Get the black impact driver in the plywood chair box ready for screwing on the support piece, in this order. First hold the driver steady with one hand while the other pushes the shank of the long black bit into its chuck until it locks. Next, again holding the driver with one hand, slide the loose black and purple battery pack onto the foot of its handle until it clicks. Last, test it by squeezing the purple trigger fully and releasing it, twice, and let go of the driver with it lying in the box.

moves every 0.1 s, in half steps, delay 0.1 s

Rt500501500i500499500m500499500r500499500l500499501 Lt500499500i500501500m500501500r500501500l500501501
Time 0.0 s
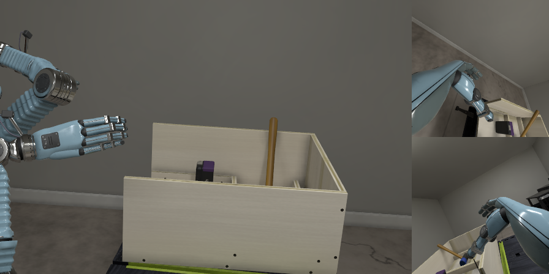C516 R436591568542526587587461469108t516523626i525655627m507655627r489656622l472656603e387664509 L384588709596525489500459409108t516477626i525345627m507345627r489344622l472344603e392578630

R504498506496500498500t500508502i500488500m500488500r500488500l501493503 L513498506504500500500t500492502i500512500m500512500r500512500l500507503
R509496513490500497500t500510502l500491503 L533494518513498502500t500490502l500509503
R516494521481500497500t500511500i500488500m500488500r500488500l500490501 L558492531522496504500t500489500i500510500m500510500r500510500
R523490531475500497500t500511499i500488500m500488500r500488500l500489500 L578488540531496504500t500494500i500499500m500499500l500503499
R525490535473500496500t500511499i500488500m500488500r500488500l500489500 L588486547536496504500t500495499i500502501m500501500
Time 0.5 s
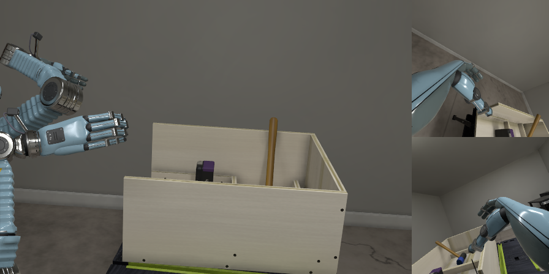C516 R439590572543536583586455475088t516535629i525640627m506640627r489640622l473643607e390658509 L396586716596529495503474403092t516465627i525357627m506356627r489357622l472354606e400588629

R525490535471498495500i500488500m500488500r500488500l500489500 L592486549536494504500t500499499i500501500m500501500
R525490535472498493500t500508499i500488500m500488500r500488500l500489499 L593486547536494504500t500495501i500505500m500504500
R525490536472500493500t500509500i500488500m500488500r500488500l500489499 L593486547536494504500t500490502i500509501m500506501
R525490536471500495500t500512500i500488500m500488500r500488500l500489500 L592486549536494504500t500502500i500499499m500501500
R525488536473500496500t500512500i500495500m500495500r500495500l500495500 L593486547538494505500t500504498i500499500
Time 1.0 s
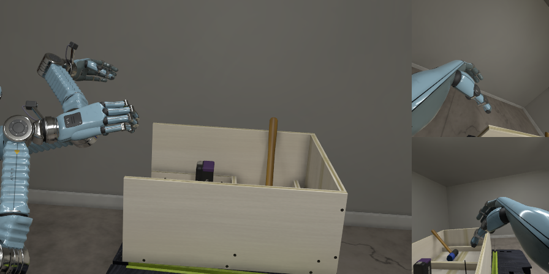C516 R447588582544555570584446489054t516550628i525620627m506620627r489621622l473624606e395647510 L421583730594533510508508401081t516459630i525363628m506361628r489357622l472354606e411612632

R525490536474500494500t500512499i500495500m500495500r500495500l500495500 L593486547538494503500t500504497i500495499m500497499
R525490536472498493500t500501500i500498500m500499500l500497500 L594488548537494502500t500501499m500498500
R525490536472498493500t500506500i500493499m500495499l500497500 L593486547537494502500t500500499m500499500
R523490536472500493500t500502500i500499500m500499500 L592486549537496502500
R524490538471500495500t500510500i500496500m500498500 L592488549536496504500
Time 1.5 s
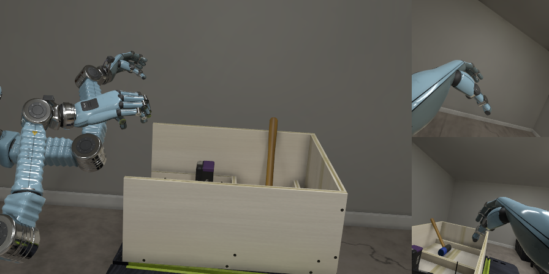C516 R454586591547570554581441505037t516561628i525613627m506614627r489616622l473619606e399635515 L447579744591532525510542410091t516465627i525358627m506358627r489357622l472354606e414633644

R524490538471498495500t500503499i500502500m500500501 L591488547536494504500
R525496536472498493500t500503500i500498500m500498500 L588492538538496505500
R525502535470500492500t500498499i500502500m500501500 L583500527536500509500
R524512534468502493500m500501500 L570512507532506516500
R522522528466502492500m500501500 L552524485528510520500
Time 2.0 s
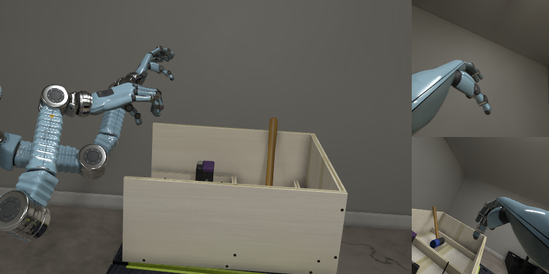C516 R462587600551580531578442523034t516563627i525614627m506615627r489616622l473618606e403626522 L470579753588531536505569428090t516464627i525358627m506358627r489357622l472354606e412645660

R522530524467500490500 L538532467523512525500
R521534521469500490500t500499500 L531538455520512528500
R517538520469502491500 L525540450517514528500
R517538520467502490500 L523542449516516530500
R519538520467502490500 L525542450516514530500
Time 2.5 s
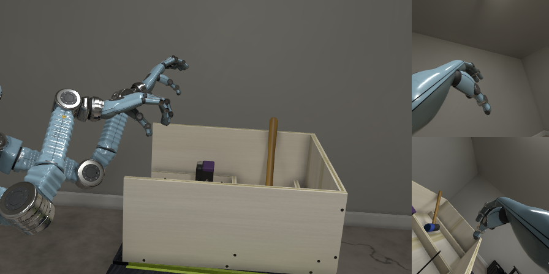C516 R468597605558581504573445540034t516564627i525614627m506615627r489616622l473618606e404624526 L478590741582547533478579443090t516464627i525358627m506358627r489357622l472354606e407659667

R519540520469502491500 L525540450516514530500e487526509
R518540518469502491500 L525542448516514532500
R518540518469500491500 L524540447516514530500
R519540520469500491500 L525542450516516530500
R519540520469502491500 L525542450516516532500
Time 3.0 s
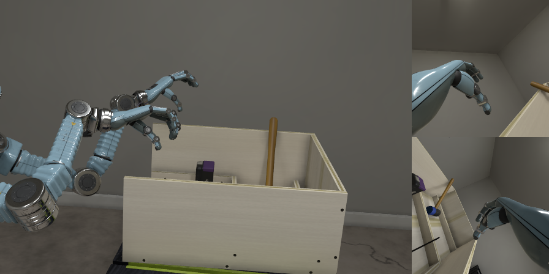C516 R474608609564574479570454555034t516564627i525614627m506615627r489616622l473618606e406624530 L485603727570564532449576461090t516464627i525358627m506358627r489357622l472354606e404665670

R520540519467502490500e506490521 L525540450515514529500
R520542519467502490500 L523542449515514529500
R518540518469502491500 L525544448516514530500
R518540518469502491500 L525542450516514530500
R520542519468500493500 L525542448515514529500
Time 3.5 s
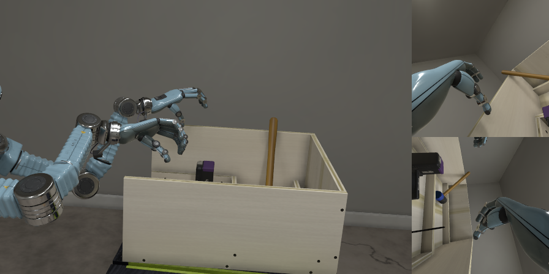C516 R480618613569560459568466565034t516564627i525614627m506615627r489616622l473618606e408623535 L491614714556575535427565478090t516464627i525358627m506358627r489357622l472354606e403667671

R520542519468500493500 L525542448515514529500
R520542519469500491500 L525542448516514530500
R518542518469502491500 L525542448516514530500
R519544516467502490500 L525544448515514529500
R521544517467500490500 L525544448515514529500
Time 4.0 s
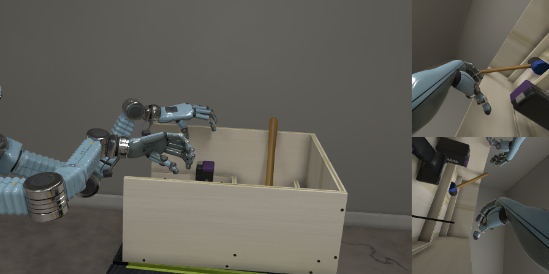C516 R486630617572536441567485572034t516564627i525614627m506615627r489616622l473618606e410625545 L498628699536583542408540498090t516464627i525358627m506358627r489357622l472354606e404664671

R519542516469500491500 L525544448515514529500
R519542516469502491500e503502530 L524542447515514529500
R515536514474502494500 L519534456513512524500
R511524510482500496500 L515524469509508518500
R505512504490500497500 L507512481505504509500
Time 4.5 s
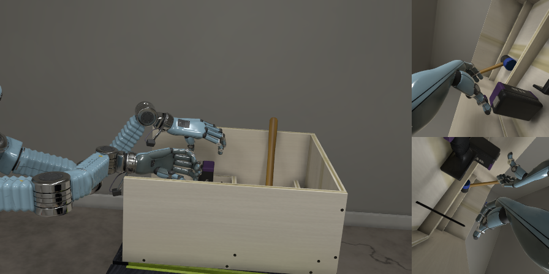C516 R491639621573516433568498573034t516564627i525614627m506615627r489616622l473618606e411626552 L503639688521584550402517512090t516464627i525358627m506358627r489357622l472354606e407660669

L502504492501502503500
hold
hold
hold
hold
R498506499 L496514505
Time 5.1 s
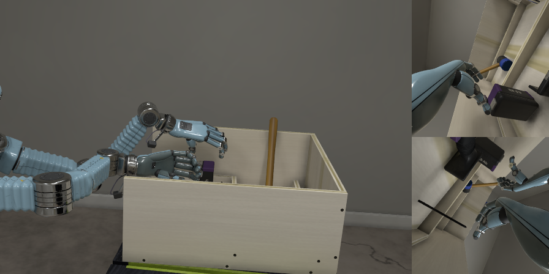C516 R492640621573513433568500573034t516564627i525614627m506615627r489616622l473618606e411627553 L503640686519584550402514513090t516464627i525358627m506358627r489357622l472354606e407659668

R499516497 L496530509e489526499
R504524497 L498540513e487530500
R508530493 L498540513e485530504
R511536486 L500542513e487528505
R515538483 L504542511
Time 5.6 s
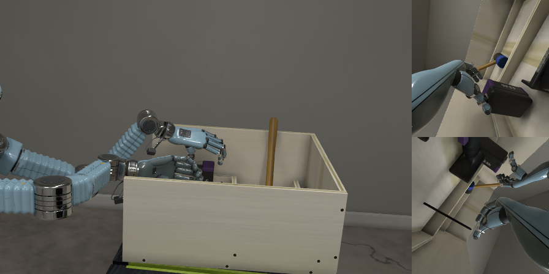C516 R493646620573513433568500573034t516564627i525614627m506615627r489616622l473618606e411631552 L503649689519584550402515513090t516464627i525358627m506358627r489357622l472354606e404666668

R514534485 L505538509
R511528487 L502530510
R505516494 L499516506
hold
hold
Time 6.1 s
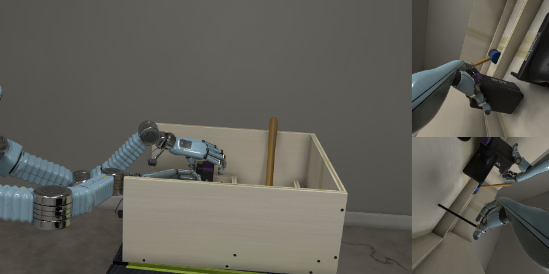C516 R496653617573513433568500573034t516564627i525614627m506615627r489616622l473618606e411635550 L504657691519584550402514513090t516464627i525358627m506358627r489357622l472354606e402670669

hold
hold
R500500500t500505500i500495500m500495500r500495500l500495500 L500500500t500488501i500512500m500512500r500512500l500512500
hold
Ri500495500m500495500r500495500l500495500 L498500499t500488501i500512500m500512500r500512500l500512500
Rt500504501i500495500m500495500r500495500l500495500 Lt500503500i500512500m500512500r500512500l500512500
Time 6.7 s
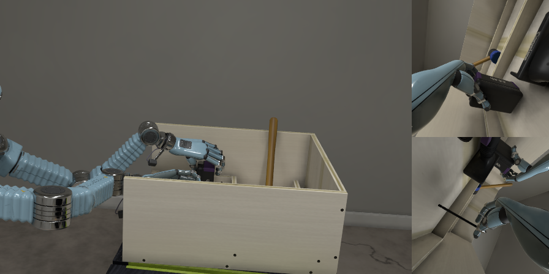C516 R496653617573513433568500573026t516568627i525610627m506611627r489612622l473614606e411635551 L504657691519584550402514513070t516455628i525369627m506368627r489368622l472366606e402670669

Rt500505500i500500501m501500500r500495500l500495500 Lt500498500i500502500m500501500r500505500l500505500
Rt500505501i500498500m500499500 Lt500490501i500505501m500501500r500501500
Rt500502499i500498500m500497500 Lt500479501i499506501m500500499r500501500
Rt500503500i500496499m500497500 Lt500480500i499510500m500504500
Rt500498501i500498500m500497500 Li499513500m500506500r500503500
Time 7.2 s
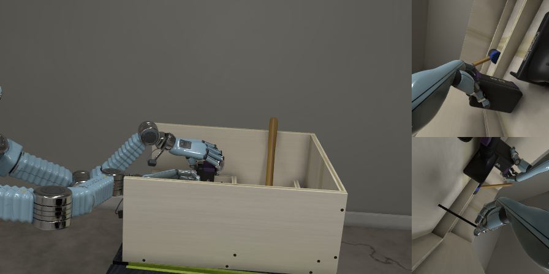C516 R496653617573513433568500573017t516573627i525606627m507607627r489606622l473609606e411635551 L504657691519584550402515513063t517450629i525371628m506370627r489371622l472372606e402670669

Rt500501499i500495500m500495500r500495500l500495500 Lt500486499m500507500
Rt500503499i500495500m500495500
Rt500510497i500495500m500495500r500495500l500495500 Ll500501500
Rt500501499i500495500m500495500r500495500l500495500
Rt500497500i500495500m500495500r500495500l500495500
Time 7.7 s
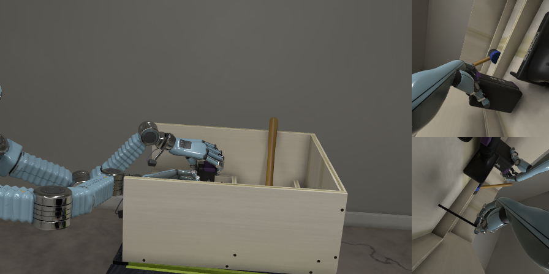C516 R496653617573513433568500573004t516579626i525600627m507601627r489601623l472604606e411635551 L504657691519584550402515513062t517449629i525370628m506370627r488370622l472372606e402670669

Rt500501500i500499500m500500499r500495500l500495500
Rt500506499
Rt500510497i499501499m500501499
Ri499499499
Ri499496499m500498500l500499500
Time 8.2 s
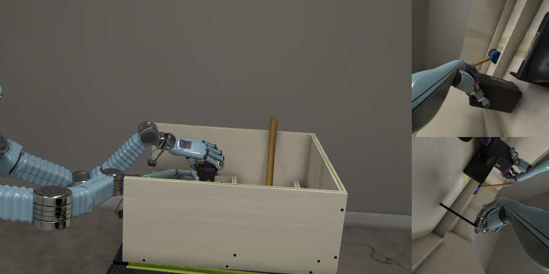C516 R496653617573513433568500573002t516581626i525600627m507600627r489596623l472598606e411635551 L504657691519584550402515513062t517449629i525370628m506370627r488370622l472373606e402670669

Rt500504499
Rr500498499
hold
R500488500 L500488500
R500466500500498500500 L500468500
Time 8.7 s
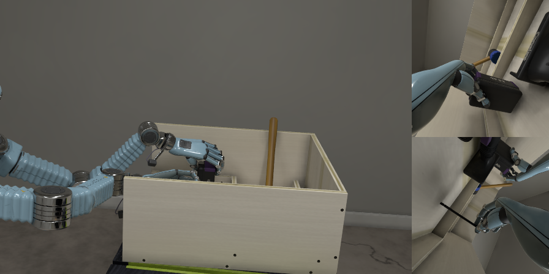C516 R496653617573513433568500573002t516581626i524599627m507599627r489595622l472597606e411635551 L504657691519584550402514513062t517449629i525370628m506370627r488370623l472373606e402670669

R492444498503498499500 L499440493501504498500
R478430496507498499500e498462486 L498420481502508496500
R463426493516498499500e496464476 L500414464504516497500
R446426492525496499500e494474462 L504416446504526495500
R436428489529494496500e493482459 L504426433505532494500
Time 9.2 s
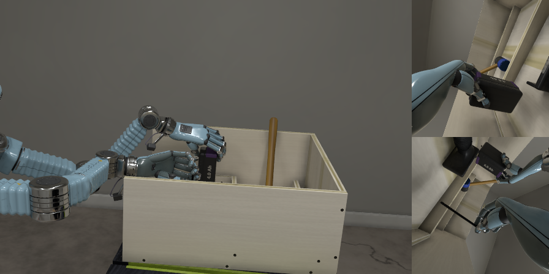C516 R489635616575520437566491575002t516581626i524599627m507599627r489595622l472597606e410626544 L505639684527583549405515526062t517449629i525370628m506370628r488370623l472373606e407658669

R433432487530496497500e492486461 L501434429505532494500
R436440489530496499500e493488470 L498446428504534495500
R444448488524498501500 L494464426502534496500
R451456487521498502500 L489484423501534498500
R457464488519500503500 L485504421500534500500
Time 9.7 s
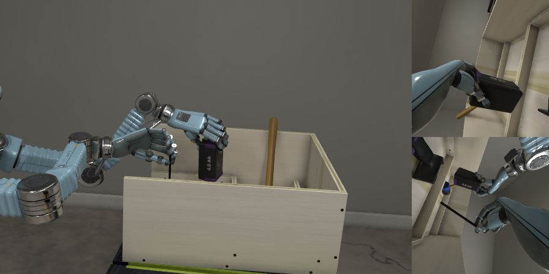C516 R473621614578534447562472573002t516581626i524599627m507599627r489595622l472597606e408623535 L505628664544580541418517555062t517449629i525370628m506370628r488370623l472373606e410653665

R463472489515500505500 L481518420496534503500
R468478489514500507500 L477532420496534505500
R470482488513502506500 L475538419496536503500e495532473
R471482486513502506500 L475540419496536503500
R470480488513502506500 L477542420497534505500
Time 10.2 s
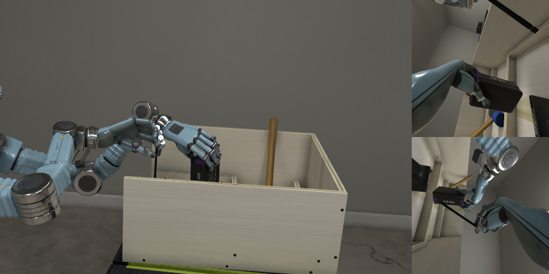C516 R464615611575546453564465569002t516581626i524599627m507599627r489595622l472597606e407622532 L500637641552582523440516579062t517449629i525370628m506370628r488370623l472373606e409660659

R472482489511502505500 L477540420497532505500
R478484491509500504500 L481546435496526505500t499486499
R486490493505500503500 L488554461496516503500
Rt501505498m499498499r500500501 L493552483499508502500
L495540496
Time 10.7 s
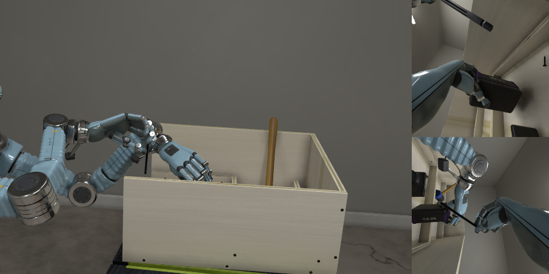C516 R460613609574551456565463566002t516581626i524599627m507599627r489595622l472597606e406621531 L496650626553584511456516589062t516449628i525370628m506370628r488370623l472373606e407666656

L496526498
L496520498
L497514501
hold
hold
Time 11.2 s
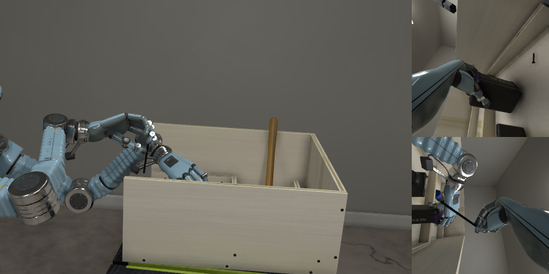C516 R460613609574551456565463566002t516581626i524599627m506599627r489596623l472597606e406621531 L496657626553584511457516589062t516449628i525370628m506370628r488370623l472373606e404671656

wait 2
R496498500
hold
R496496500
hold
R498498499
hold
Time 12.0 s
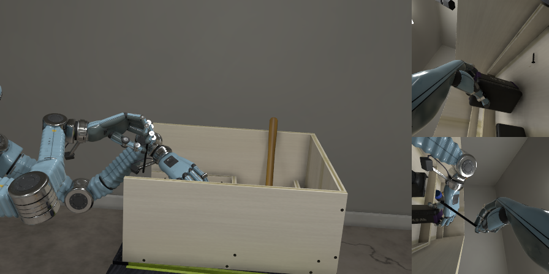C516 R459612609574551456565463566002t516581626i524599627m506599627r489596623l472597606e406621531 L496657626553584511457516589062t516449628i525370628m506370628r488370623l472373606e404671656

Ri500497499r500499499 L498500499t499489500i500511500m500505500r500503500
Lt500496500i500504500m500502500r500501500
Lt500501500i500499500m500499500r500499500l500499500
Lt500503500i500497500m500497500r500497500l500496500
Lt500505500i500495500m500495500r500495500l500494500
Lt500511499i500490500m500490500r500490500l501488501
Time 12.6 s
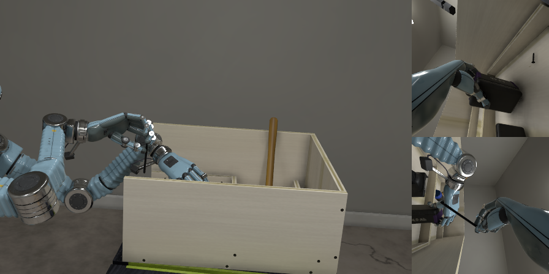C516 R459612609574551456565463566002t516581626i525599627m506599627r489595622l472597606e406621531 L496657626553584511457516589069t516453628i525367628m506367628r488367623l472369606e404671656

Lt500513498i500492499m500492499r500492500
Lt500508499i500496500m500496500r500496500
Lt500502500l500496499
Lt500499500i500501500m500501500
hold
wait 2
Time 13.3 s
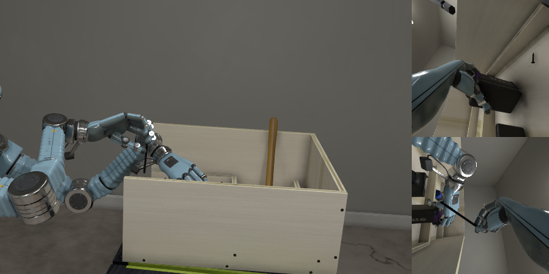C516 R459612609574551456565463566002t516581626i525599627m506599627r489595622l472597606e406621531 L496657626553584511457516589086t516462627i525360628m507361627r488359623l473357606e404671656

hold
L498494499
L496478498
L493460496e511480492
L489444495
R498498499502500501500 L485440499498502499500
L471452528493508496500
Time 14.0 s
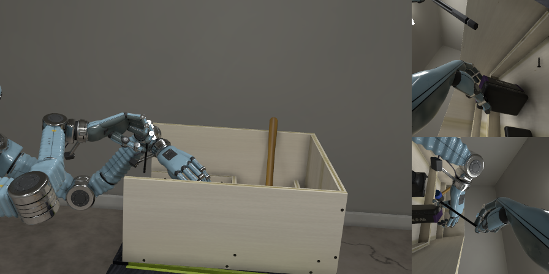C516 R459612609574551456565463566002t516581626i525599627m506599627r489595622l472597606e406621531 L495648625553584510457516589086t516462627i525360628m507361627r488360623l473357606e407666655

L456472559489514495500
L449496577490514497500
L450514580496510505500
L452532575504506511500e483514540
L458544568511500519500e480512550
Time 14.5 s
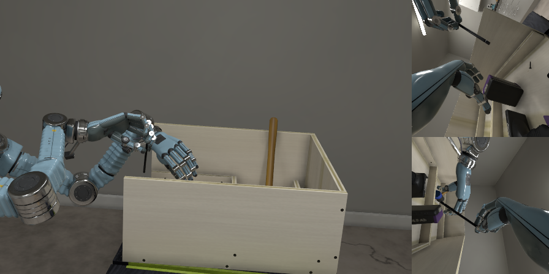C516 R459612609573552456565463566002t516581626i525599627m506599627r489595622l472597606e406621531 L483645642554584500466522591086t516462627i525360627m507361627r488360623l473357606e403669667

R498500499e498494499 L460552563515496523500e470506575
L465554558518494522500e464500587
L473540542515496519500e468496569
L482528527509498513500e483496539
Rt500504499i499496499 L491514514504498506500e493498514
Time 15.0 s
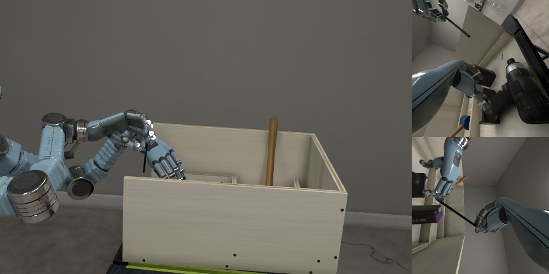C516 R459612609573552456565463566002t516581626i525599627m506599627r489595622l472597606e406620531 L473658657539591514461503592086t516462627i525360627m507361627r488360623l473357606e395670684

hold
hold
hold
L504516502
L505532504
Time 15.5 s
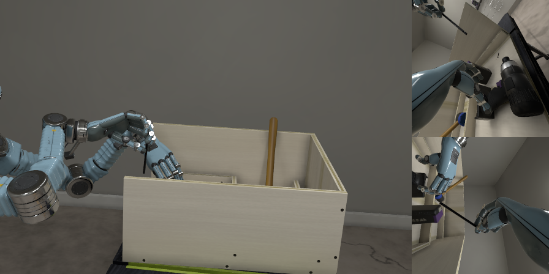C516 R459612609573552456566463566002t516580626i524599627m506599627r489595622l472597606e406620531 L473659658537592515460502592086t516462627i525360627m507361627r488360623l473357606e395671684

L506544505
L509546504
L510548503
L510548503
L509544504
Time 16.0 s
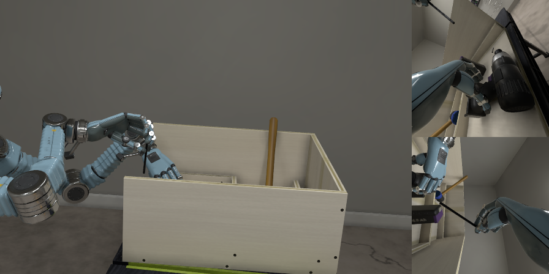C516 R459612609573552456566463566002t516580626i524599627m506599627r489595622l472597606e406620531 L475672660537592515460501592086t516462627i525360627m507361627r488360623l473357606e391677684

L507536504
L504520502l499500500
R501500498
Ll497500501
hold
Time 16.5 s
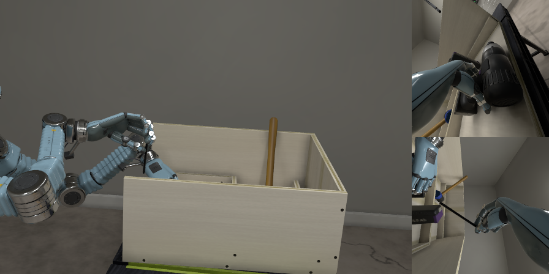C516 R459612609573552456566463566002t516580626i524599627m506599627r489595622l472597606e406620531 L476678660538591514461502592086t516462627i525360627m507361627r488360623l474356605e389679684

Li500506500m500506500r500505500l498507501
Li500512500m500512500r500511500l498512500
Li500512500m500512500r500511500l499512500
Li500512500m500512500r500512500l499511500
Li500512500m500512500r500512500l500512500
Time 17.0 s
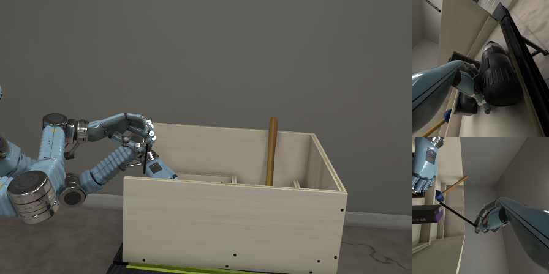C516 R459612609573552456566463566002t516580626i524599627m506599627r489595622l472597606e406620531 L476678660537592515460502592074t516462627i525372627m506372627r488370623l473369606e389679684

Li500512500m500512500r500499500l500512500
Lt500499500i500499500m500499500r500500499l500505500
Lt500492502i500499500m500498500r500501500
Lt500485502i499503500m500501499r500502500
Lt500481502i499510499m500506499r500503500l500501500
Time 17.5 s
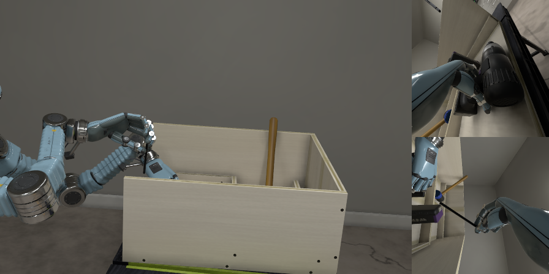C516 R459612609573552456566463566002t516580626i524599627m506599627r489595622l472597606e406620531 L476678660537592515460501592063t516458628i525381627m507377628r488373622l472378606e389679684

L497498501t500485501r500504500
Lt500486500i500508499m500511499l500503500
L499496502502498501500t499487499i500507499m500512498
R498498499 Li500507499m500512498r501505500
L500496500l501503500
